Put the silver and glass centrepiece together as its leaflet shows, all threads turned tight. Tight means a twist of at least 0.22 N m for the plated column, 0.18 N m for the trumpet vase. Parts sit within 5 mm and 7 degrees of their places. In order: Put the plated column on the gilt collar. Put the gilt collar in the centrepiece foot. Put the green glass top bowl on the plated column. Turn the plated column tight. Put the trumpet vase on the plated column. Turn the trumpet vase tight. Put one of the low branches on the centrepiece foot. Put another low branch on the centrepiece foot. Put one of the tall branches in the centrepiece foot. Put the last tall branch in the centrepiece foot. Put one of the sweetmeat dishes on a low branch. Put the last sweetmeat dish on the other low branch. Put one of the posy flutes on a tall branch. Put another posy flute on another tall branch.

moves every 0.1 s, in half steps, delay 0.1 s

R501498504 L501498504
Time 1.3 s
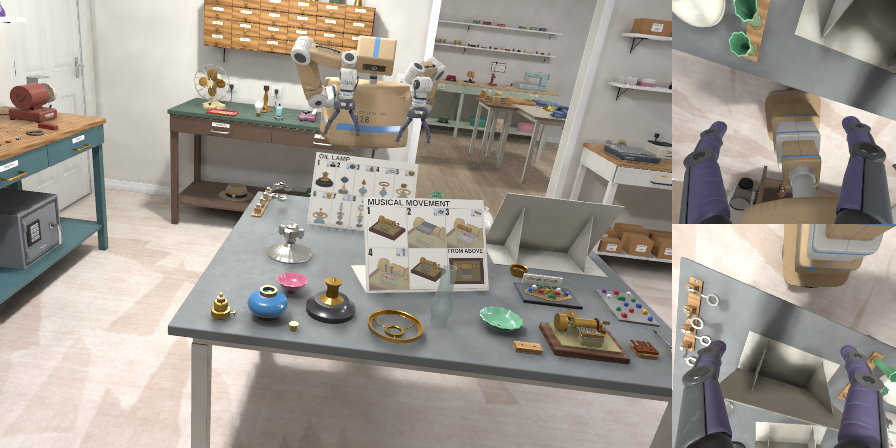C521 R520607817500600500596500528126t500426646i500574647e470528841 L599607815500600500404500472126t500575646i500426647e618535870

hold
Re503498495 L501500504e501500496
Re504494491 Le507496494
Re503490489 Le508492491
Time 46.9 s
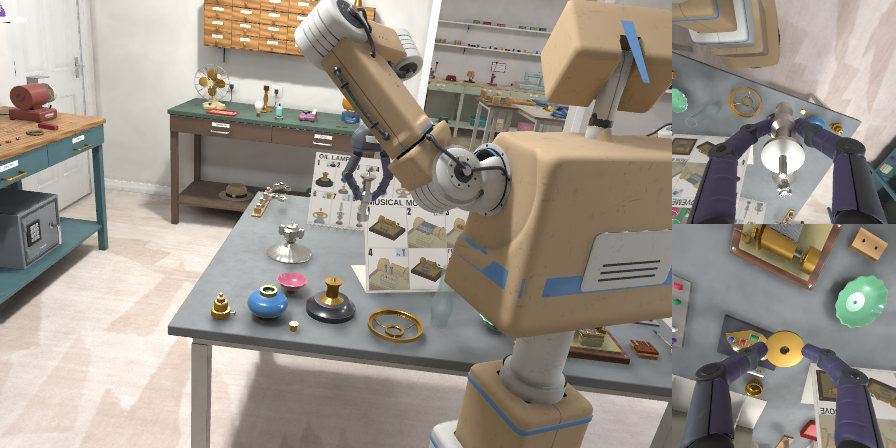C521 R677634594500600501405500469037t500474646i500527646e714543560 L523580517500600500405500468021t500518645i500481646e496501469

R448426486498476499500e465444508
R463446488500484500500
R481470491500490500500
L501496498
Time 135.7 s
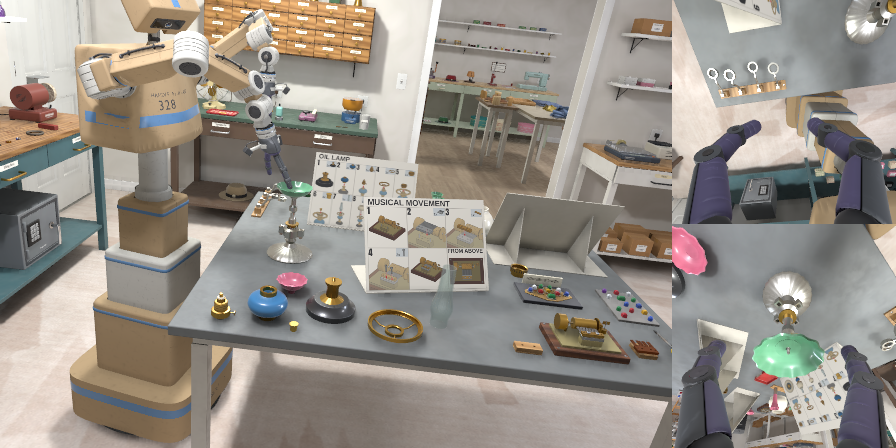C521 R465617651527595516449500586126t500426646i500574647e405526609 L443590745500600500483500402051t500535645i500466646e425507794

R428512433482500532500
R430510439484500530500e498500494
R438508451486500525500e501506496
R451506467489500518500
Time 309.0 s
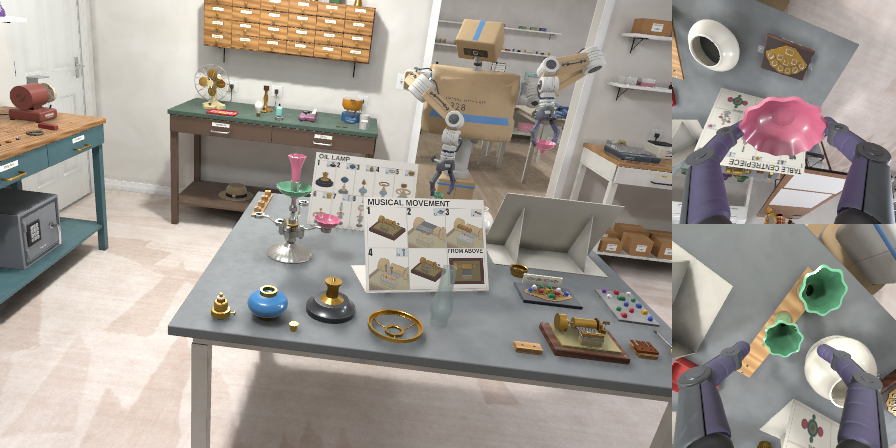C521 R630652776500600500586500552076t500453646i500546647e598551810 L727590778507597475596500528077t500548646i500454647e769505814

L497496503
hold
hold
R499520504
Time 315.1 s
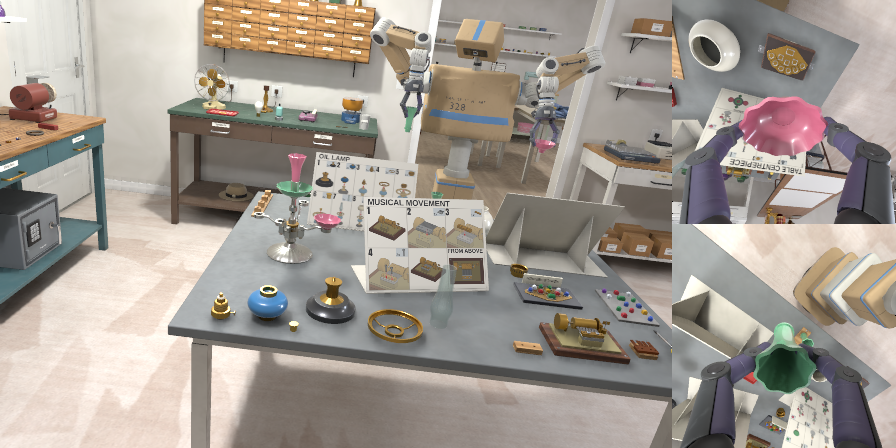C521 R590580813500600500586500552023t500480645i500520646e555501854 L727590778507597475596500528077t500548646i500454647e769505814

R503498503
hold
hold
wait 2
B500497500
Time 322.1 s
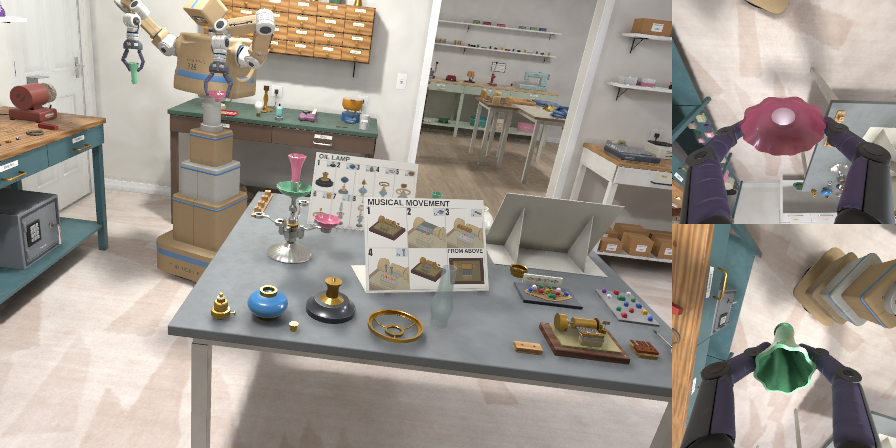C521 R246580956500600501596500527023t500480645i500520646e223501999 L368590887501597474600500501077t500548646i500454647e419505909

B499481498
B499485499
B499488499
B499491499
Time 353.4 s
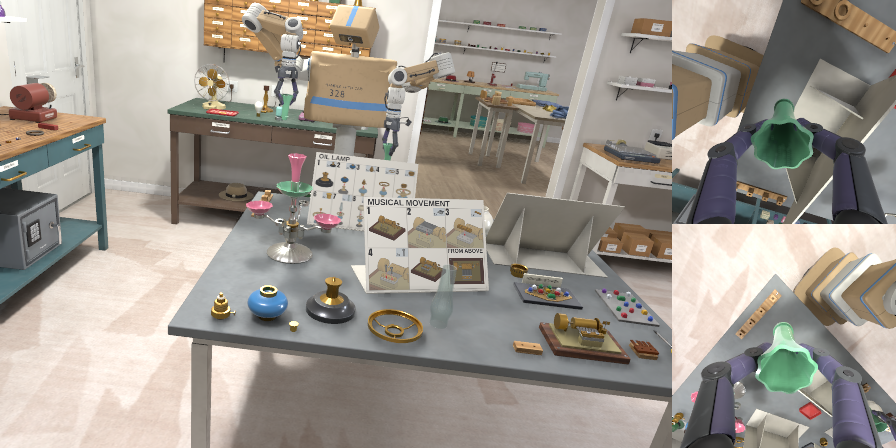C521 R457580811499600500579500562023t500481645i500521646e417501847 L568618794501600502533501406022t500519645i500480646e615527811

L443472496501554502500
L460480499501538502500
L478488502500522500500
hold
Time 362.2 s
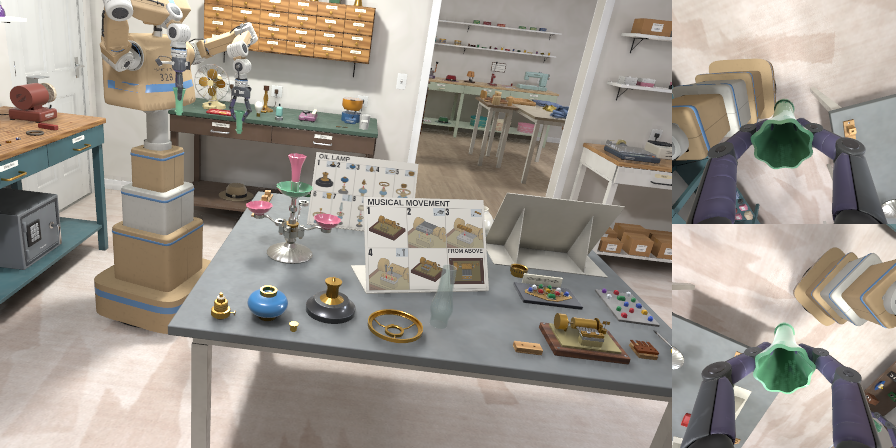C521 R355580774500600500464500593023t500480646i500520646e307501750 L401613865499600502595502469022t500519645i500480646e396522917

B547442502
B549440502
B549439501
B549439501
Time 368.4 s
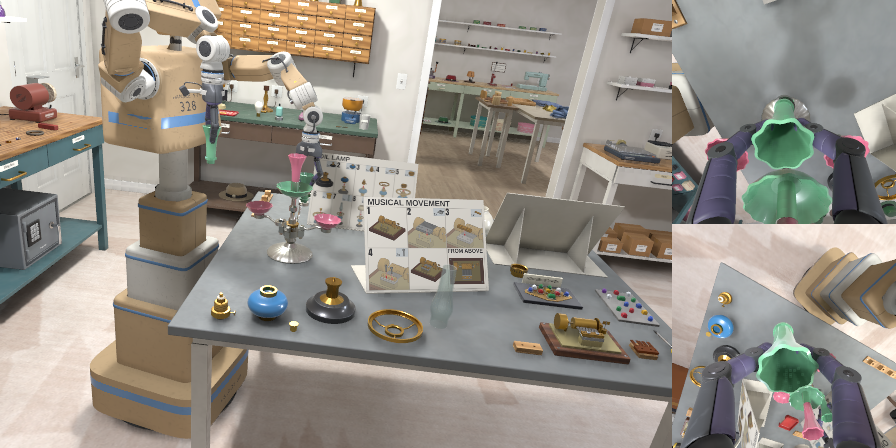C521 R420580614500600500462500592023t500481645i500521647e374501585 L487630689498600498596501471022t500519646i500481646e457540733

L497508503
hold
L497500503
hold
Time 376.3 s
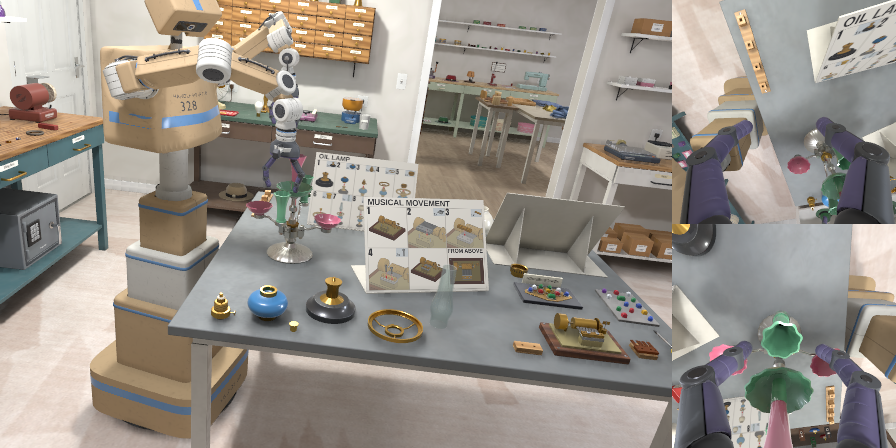C521 R470616636499600507404497528072t500456646i500544647e420529615 L461590749500600500596500471072t500545646i500456646e443506799

R437422512
R443434512
R457452509
R476474505
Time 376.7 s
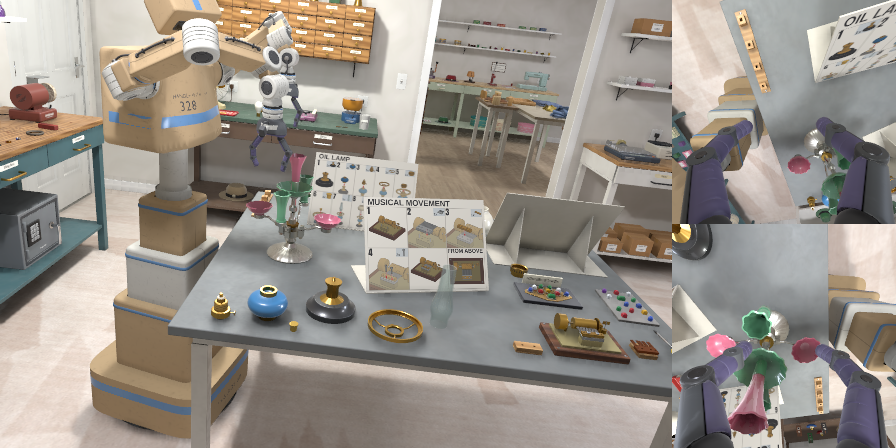C521 R459602639500600507404498528072t500456646i500544647e412517608 L461590749500600500596500471072t500545646i500456646e443506799

R490490501
hold
hold
hold
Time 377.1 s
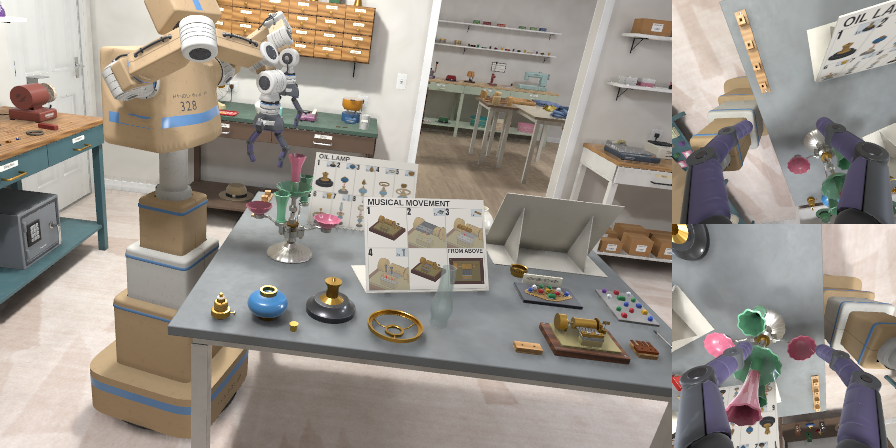C521 R457600639499600507404497528072t500456646i500544647e411515607 L461590749500600500596500471072t500545646i500456646e443506799

hold
hold
hold
hold
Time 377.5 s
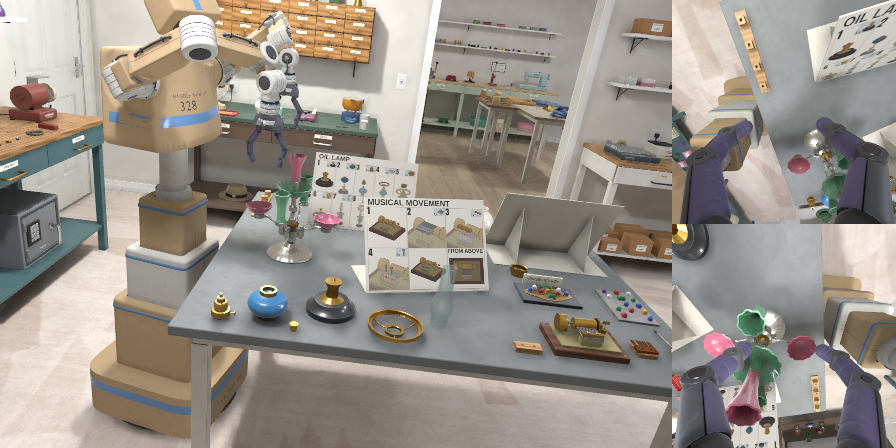C521 R457600639499600507404497528072t500456646i500544647e411515607 L461590749500600500596500471072t500545646i500456646e443506799

hold
hold
hold
hold
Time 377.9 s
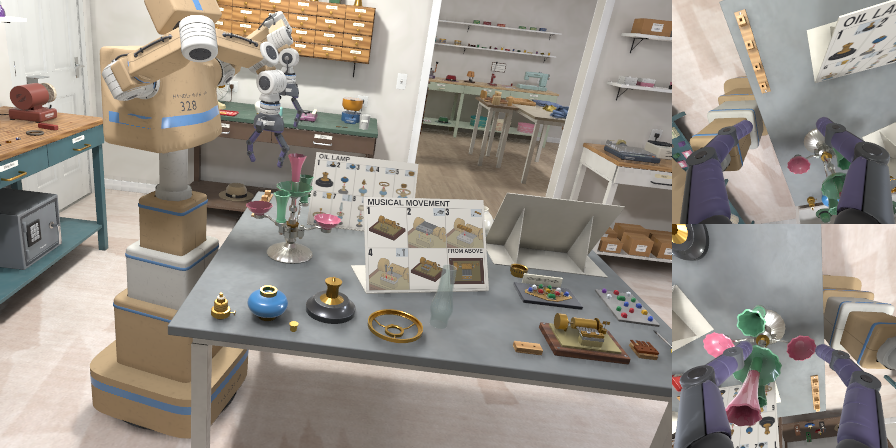C521 R457600639499600507404497528072t500456646i500544647e411515607 L461590749500600500596500471072t500545646i500456646e443506799

done
